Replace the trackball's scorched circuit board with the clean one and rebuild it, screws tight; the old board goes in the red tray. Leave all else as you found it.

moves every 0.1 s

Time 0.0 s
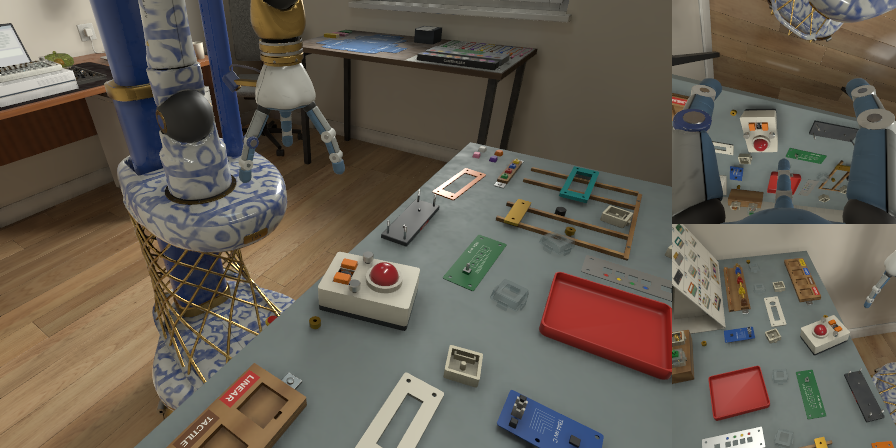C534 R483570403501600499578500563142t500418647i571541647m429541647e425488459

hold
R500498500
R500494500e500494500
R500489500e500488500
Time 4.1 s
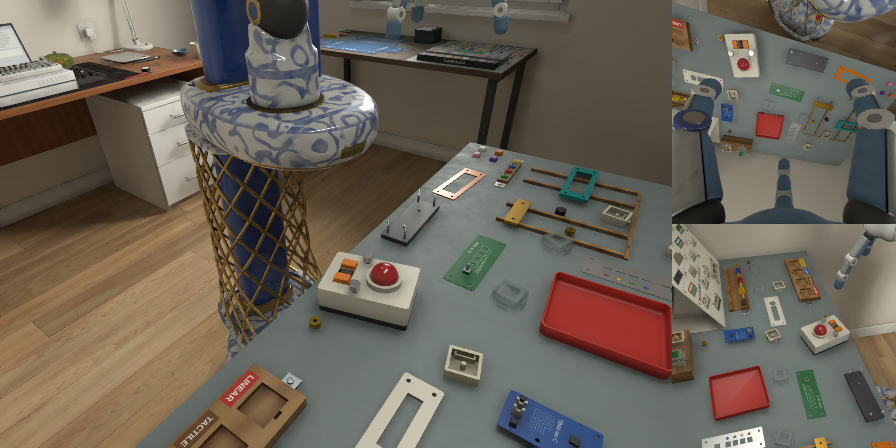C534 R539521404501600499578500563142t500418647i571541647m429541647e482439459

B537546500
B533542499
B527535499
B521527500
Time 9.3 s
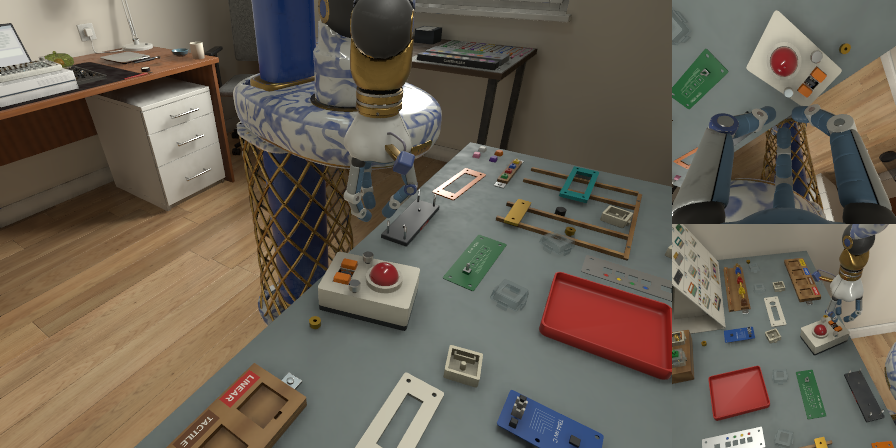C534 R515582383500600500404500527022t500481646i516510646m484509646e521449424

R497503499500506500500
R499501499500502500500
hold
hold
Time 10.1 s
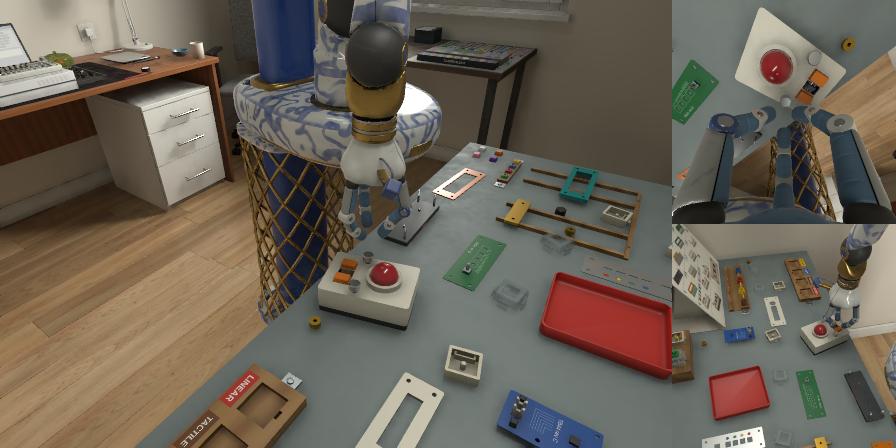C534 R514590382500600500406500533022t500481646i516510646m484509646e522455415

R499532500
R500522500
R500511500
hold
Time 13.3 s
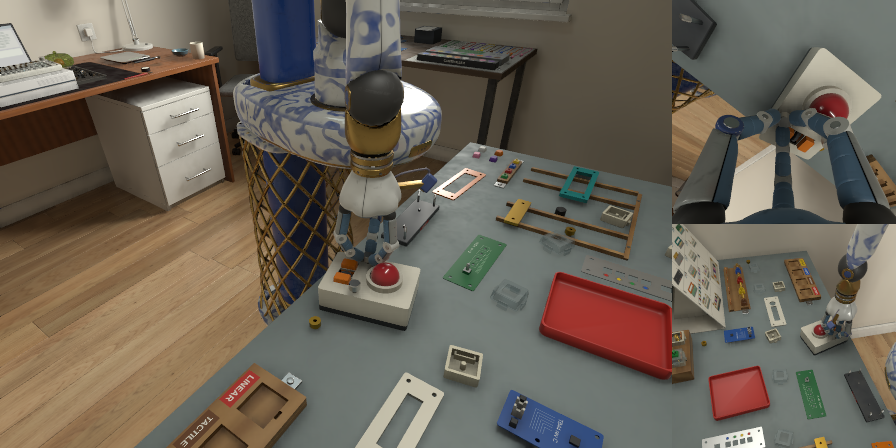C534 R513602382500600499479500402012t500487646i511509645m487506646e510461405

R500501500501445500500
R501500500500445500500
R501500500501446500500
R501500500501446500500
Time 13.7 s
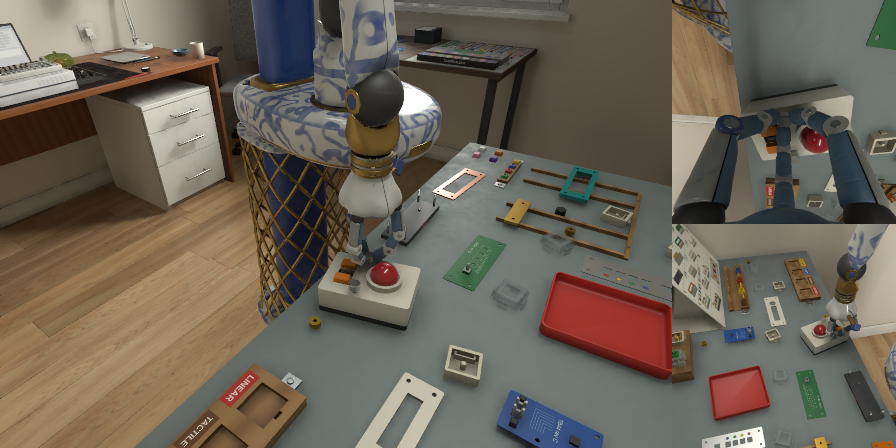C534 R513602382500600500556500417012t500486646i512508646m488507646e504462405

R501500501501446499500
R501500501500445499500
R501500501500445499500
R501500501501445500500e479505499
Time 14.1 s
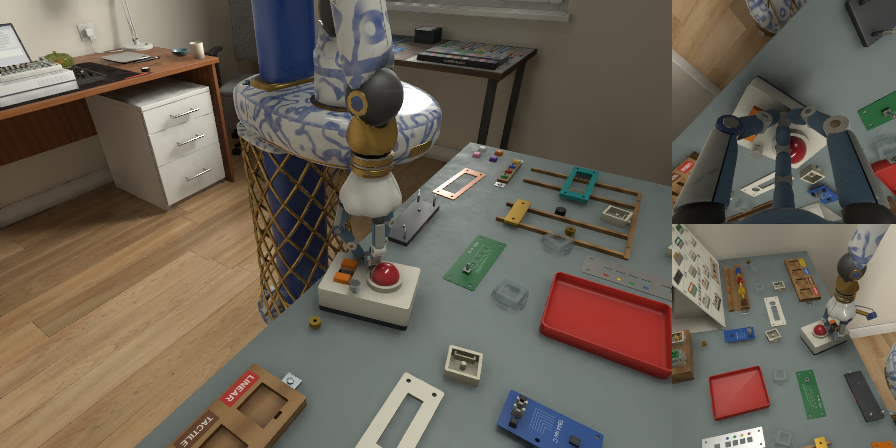C534 R513602382500600500596500473012t500486646i512507646m488506646e497463405

R501500501501446500500m517497491
R501501501501445500500
R501501501501445500500
R500500502501445499500
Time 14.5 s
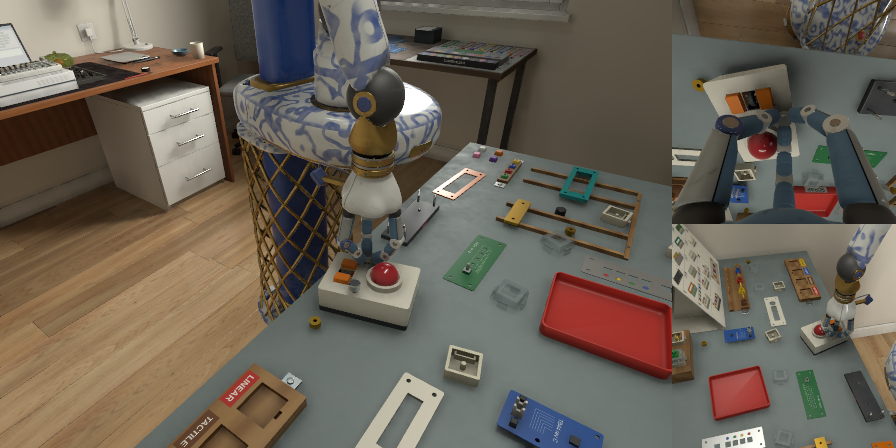C534 R513602382500600500587501550012t500486646i513506646m489507645e489465404

R500500502501449499500i486490492m515496492
R500500501500468500500
R500500501500488500500
hold
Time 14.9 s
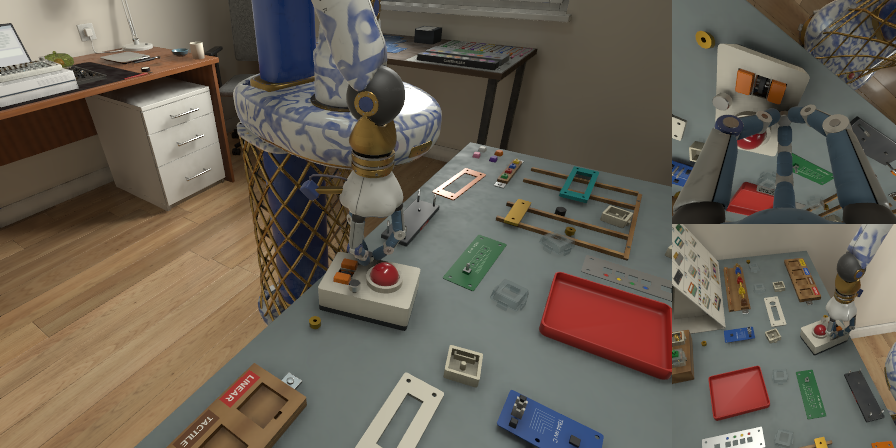C534 R513602382500600500552500585012t500486646i514506646m489508645e484467404

Ri485491491m514494492
Rt500509496i488493494m511496495
Rt500503498i496497498m504499498
Rt500499500i501500500m500501500
Rt500499500m499501500
R500501501t500499500i502501500m499501500
Rt500499500
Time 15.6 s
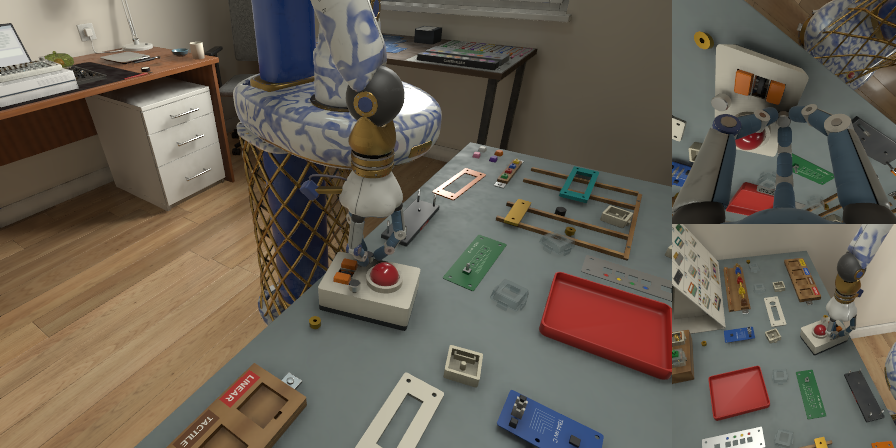C534 R513602382500600500553500585017t500483646i515507646m487509646e484467404

hold
hold
R500499500500504500500
R500498500500525500500t500500499e504497501
R500496500500548500500
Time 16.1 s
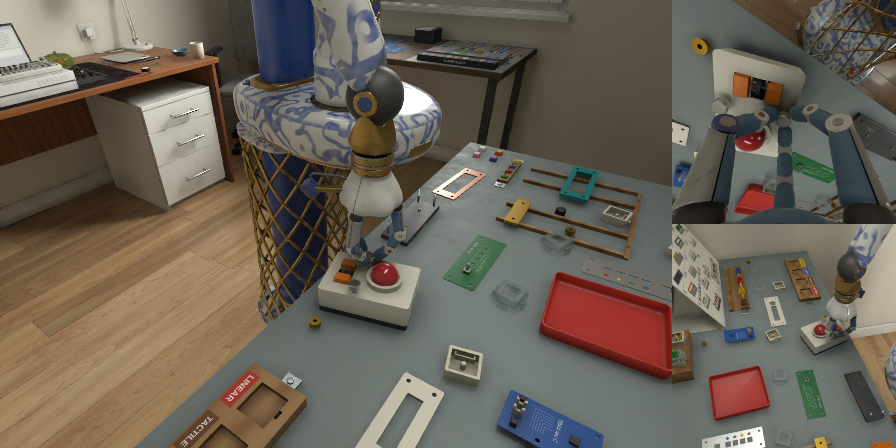C534 R513602382500600500564500577018t500482646i516507646m487509646e485466404

R500497500500559501500
R500499500500561501500
R500500500500562501500m499500500
R500499500500561501500
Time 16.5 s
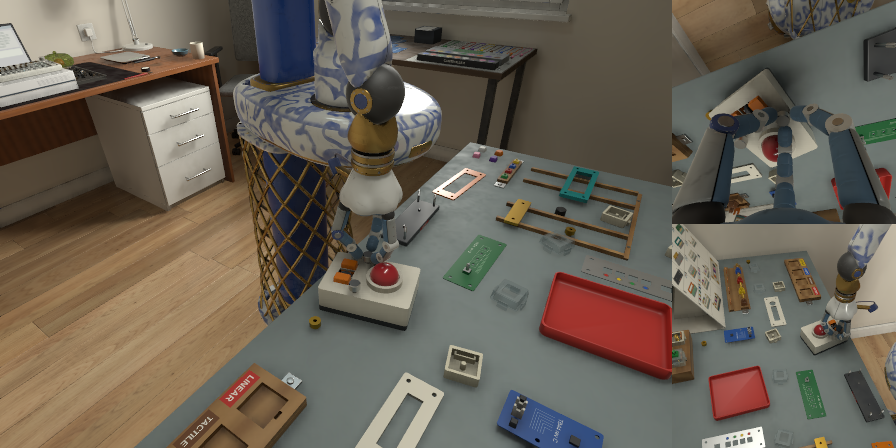C534 R513601382500600500600500499018t500483645i516507646m487509646e494463405

R500499500500561501500
R500500499499561500500
R499500499499561501500
R500500500500561501500t500500501
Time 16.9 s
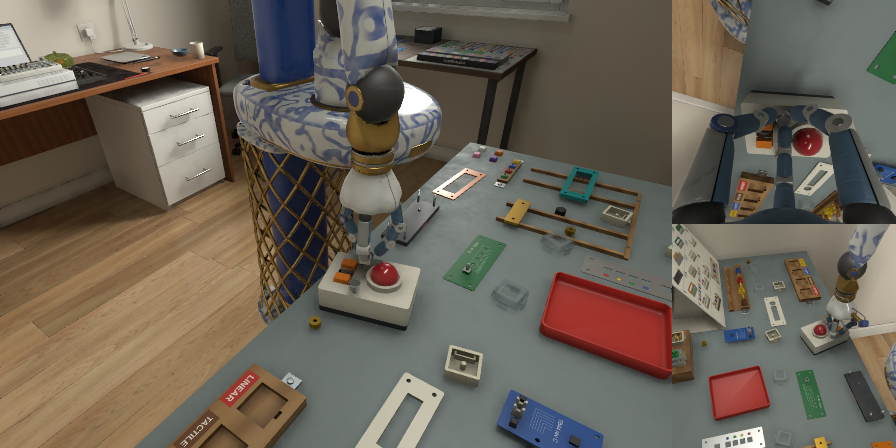C534 R513601382500600500562500421018t500483645i516507646m486509646e502461406

R500500500500562500500t500499501i500501500m499500500
R500500500500561500500i500502500m498500500
R500499500500560501500
R500499500500561501500
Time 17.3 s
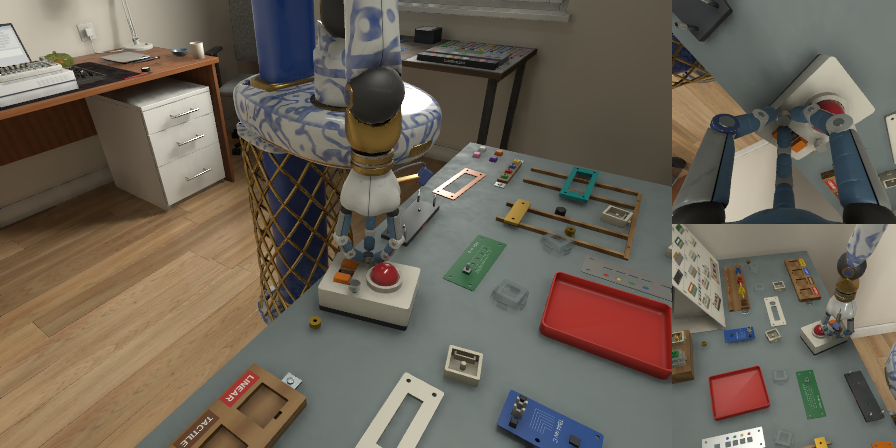C534 R513601382500600500476500403020t500482646i516509646m485509646e509461406

R500500500499561501500t500499500
R500500500499561501500e510500500
R500500499500561500500i501502501
R500500500500561500500m499500501
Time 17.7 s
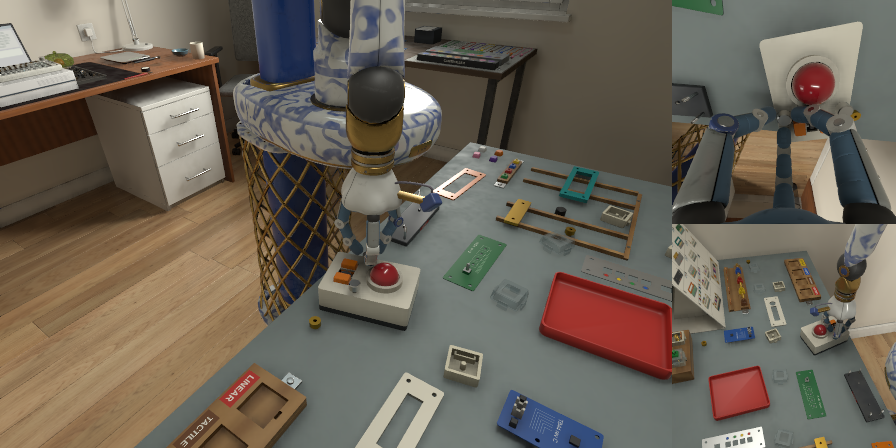C534 R513601382500600500414500449021t500481646i516509646m484509646e513461406

R500502500499561501500
R501503500499558501500
R500503500500536500500
R500501500500513500500
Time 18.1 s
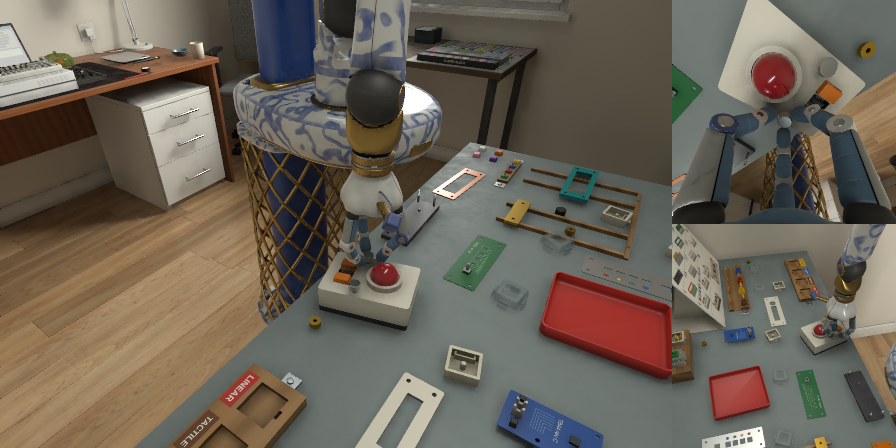C534 R513602382500600500405500532022t500481646i516509647m483509647e518462406

R500500500500502500500
hold
Rt500502500i497499500m503499500
Rt500504500i496497500m505498500
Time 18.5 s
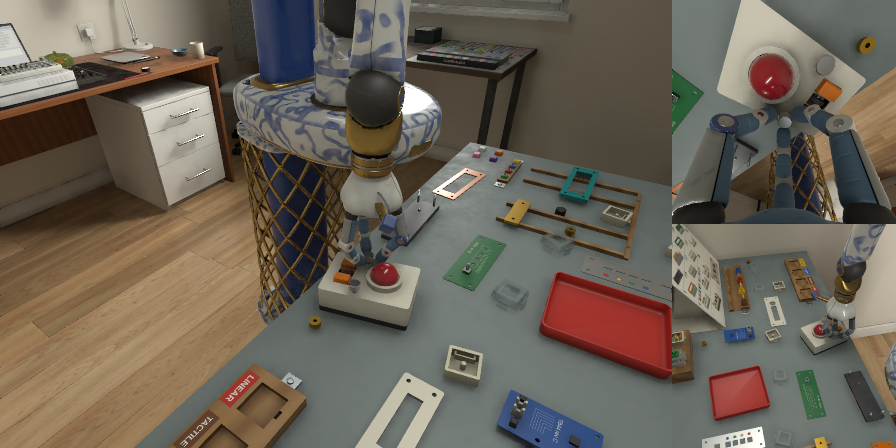C534 R513602382500600500406500534020t500482646i515509647m484509647e518462406

Ri495497500m505497500
Rt500504501i495497500m505497500
Rt500504500i500500499m501500499
Rt500503500m501500499
R500500500t500504497i491495495m509495495
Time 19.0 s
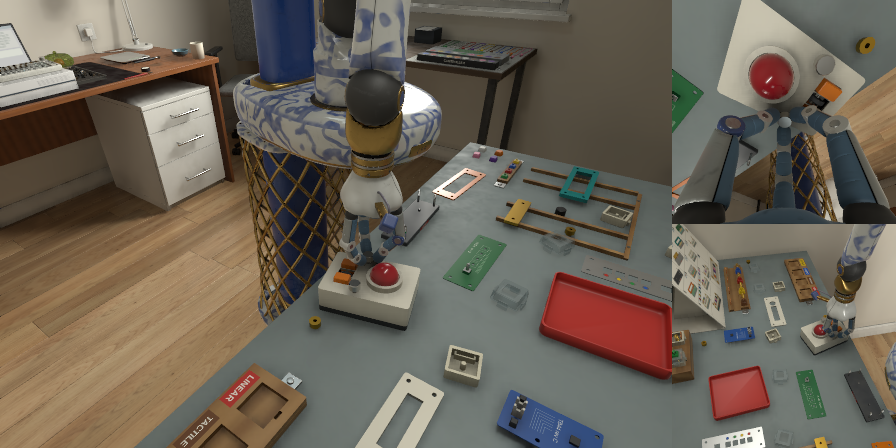C534 R513602382500600500406500534015t500486647i514509647m486508647e518462406

Rt500508495i484491492m515491492
R499500500500496500500t500512493i480489489m520489488
R500499500500475500500i482490490m519490489
R500499500500452500500
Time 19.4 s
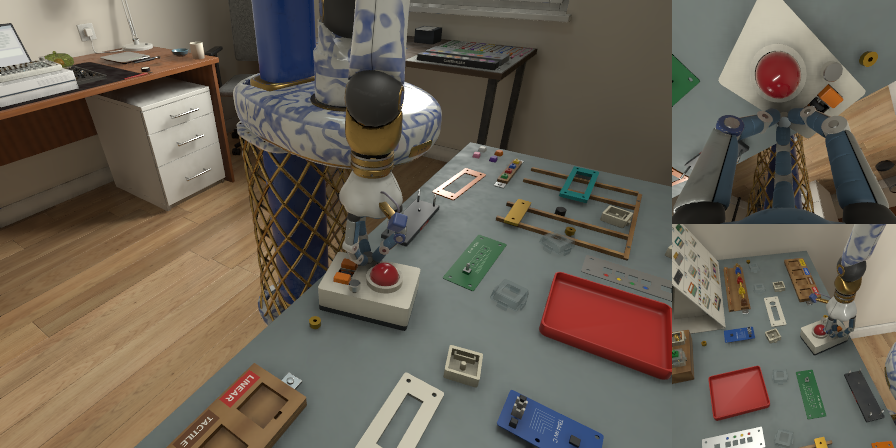C534 R513602382500600500401500511012t500487646i512507646m487506647e517462406

R500499500500441499500
R500499500500438499500
R500499500501438500500
R501499500501439500500
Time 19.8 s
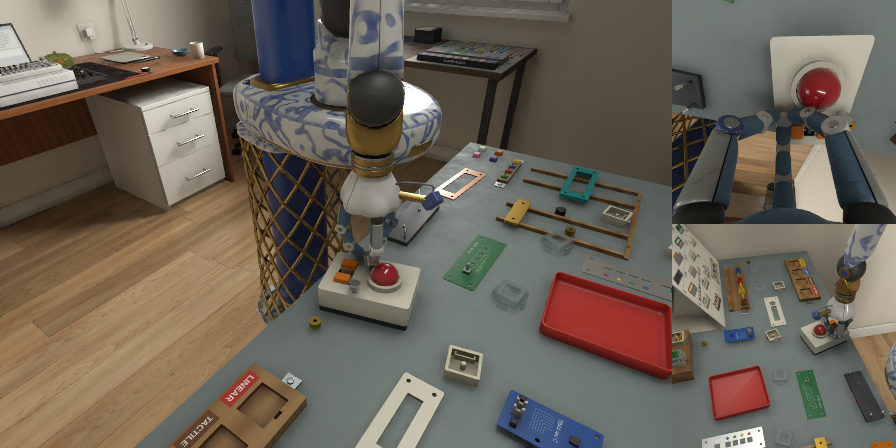C534 R513602382500600500422500437012t500486646i512507646m487506647e512461405

R500499500501439499500
R500500500501438499500i486488490m520492489
R500500500501438500500
R500499500500438500500
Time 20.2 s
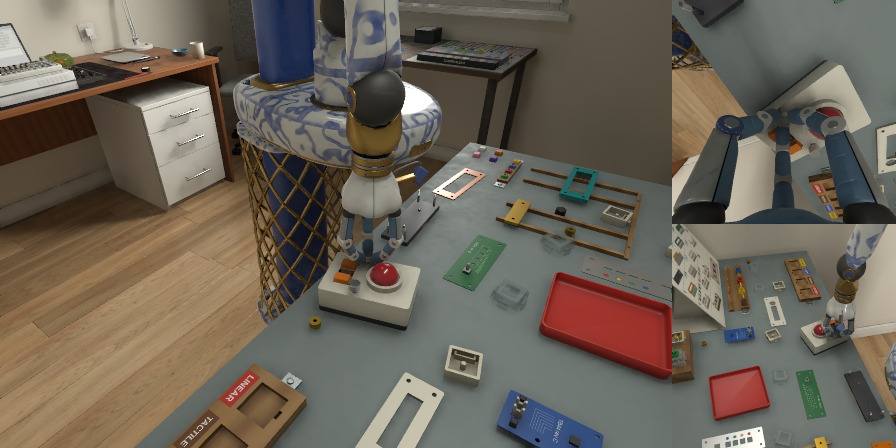C534 R513602382500600500513500401012t500486646i512507647m487506647e507462405

R500500500500438499500
R500500500501439499500
R500499500501439500500e478503500
R501500500501439500500
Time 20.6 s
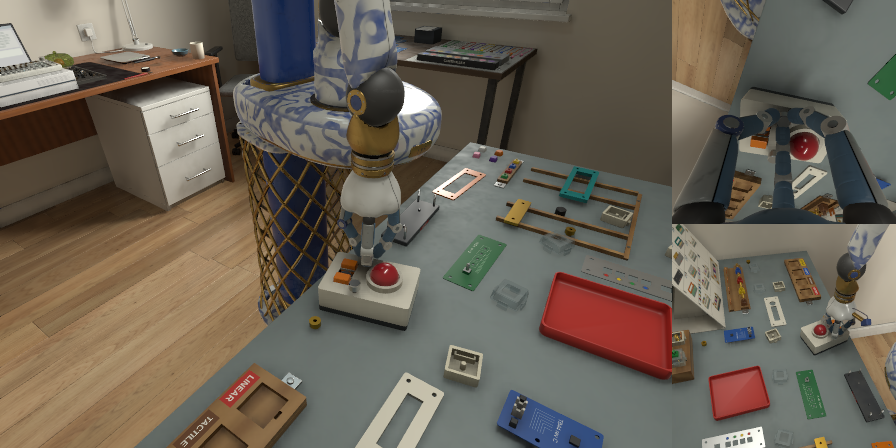C534 R513602382500600500586500449012t500486646i512506647m487506647e500462405

R501500501500439499500
R500500501500439499500t500513493m519493489
R501500501501439499500
R501500500501439500500
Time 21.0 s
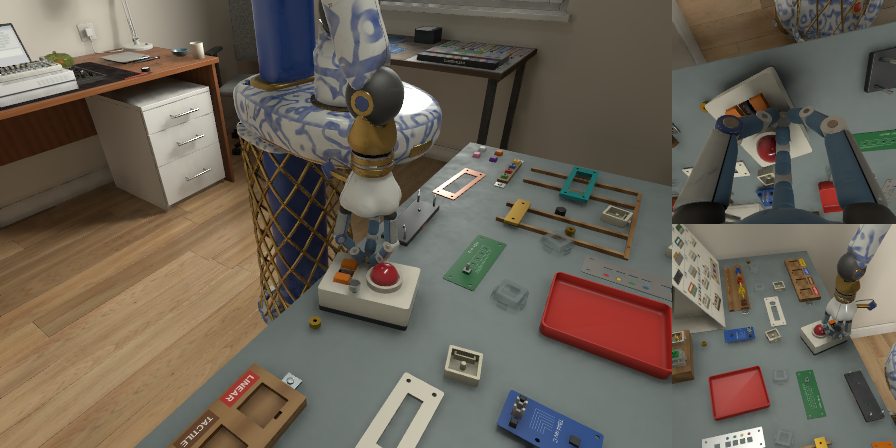C534 R513602382500600500594500534012t500485646i512506647m488506647e491464404

R501500500501438500500
R501500501500442500500
R500500501500463499500i483492490m518493490
hold
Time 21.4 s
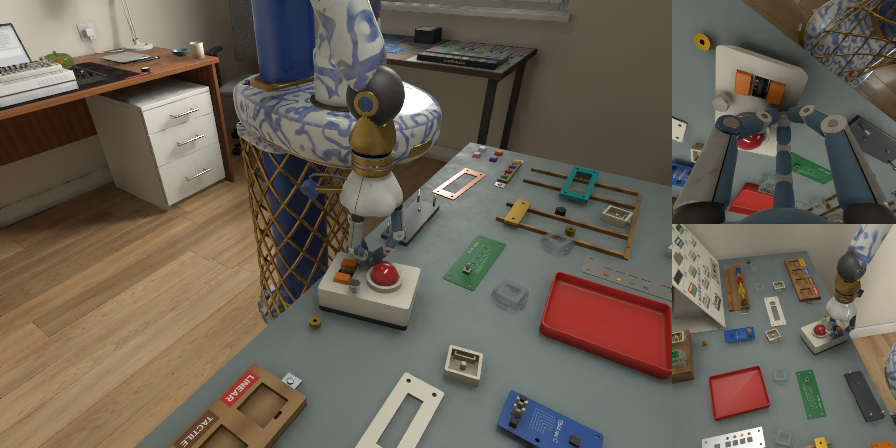C534 R513602382500600500553500585012t500486646i513506647m488506647e483467404

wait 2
Rt500507497i491496496m509496496
Rt500500501i499500500m501500500
Rt500499500i501500500m499500500
R501500500t500499500i501501500m499501500
Rt500498499i501501499m499501499
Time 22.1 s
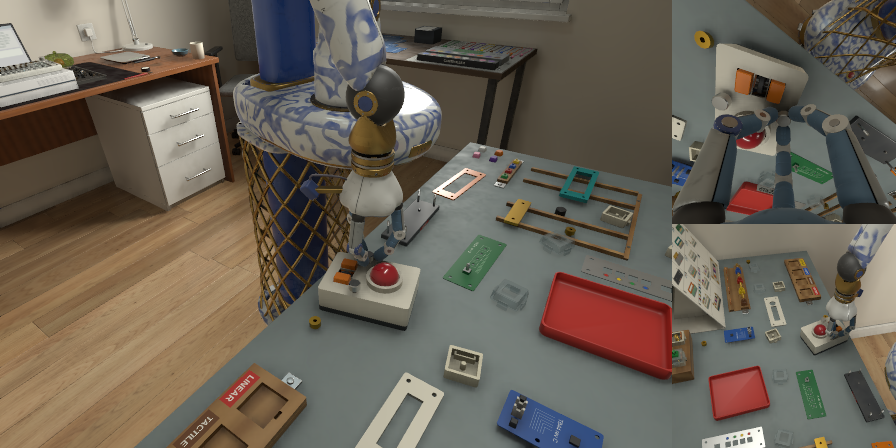C534 R513602382500600500553500585016t500483647i515507647m487507647e483467404

R500500500t500498499i502502499m498502499
Rt500498499
Rm498501500
R500499500500513500500i501501500m498501500
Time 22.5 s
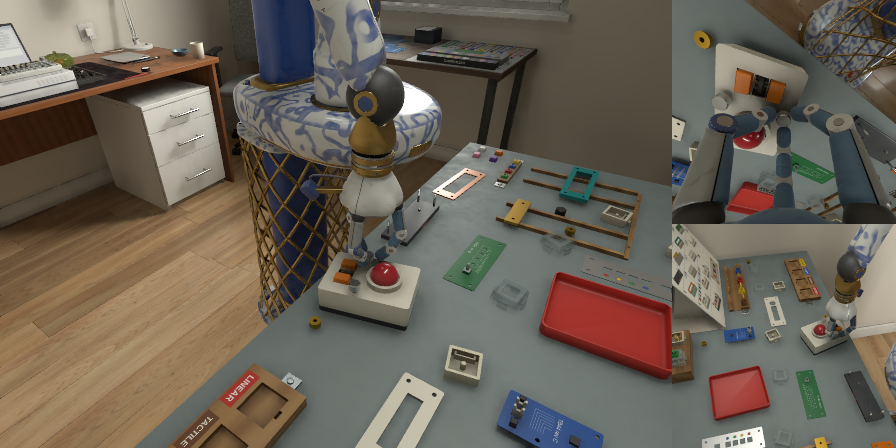C534 R513602382500600500553500585020t500481646i516508646m485508646e483467404

R500497500500537501500e509494502
R500496500500555501500i500501500
R500498500500561501500
R500499500500562500500t500500501
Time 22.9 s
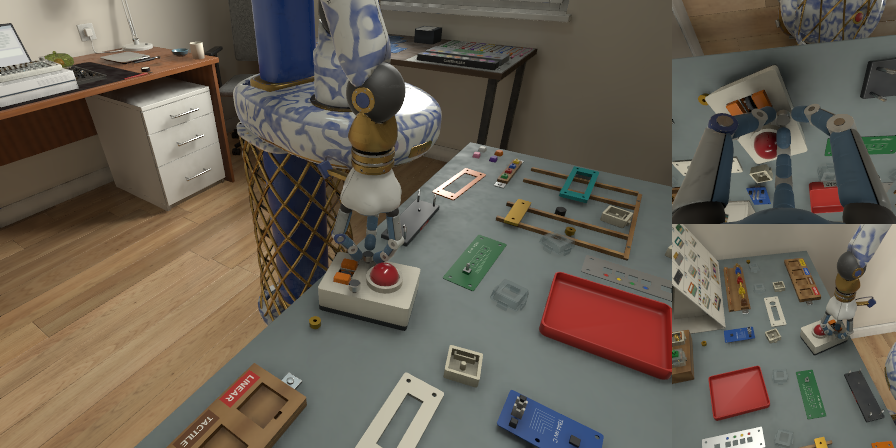C534 R513601382500600500598500522022t500481646i517509646m484509646e489464405

R500500500500562500500
R500500500500562501500
R500500500500561501500m498500501
R500500499500561501500
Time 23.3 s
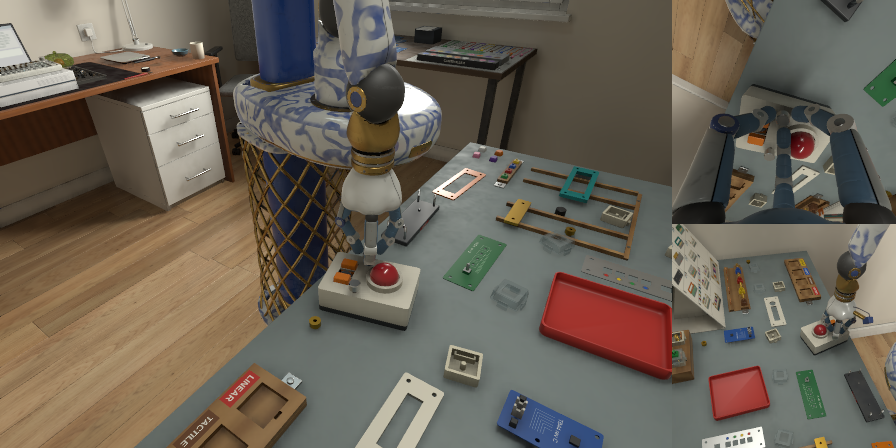C534 R513601382500600500578500437022t500481647i517509646m484509646e498462405

R499499500500561501500
R500500500499562501500
R500500500499561501500
R500500500500561500500
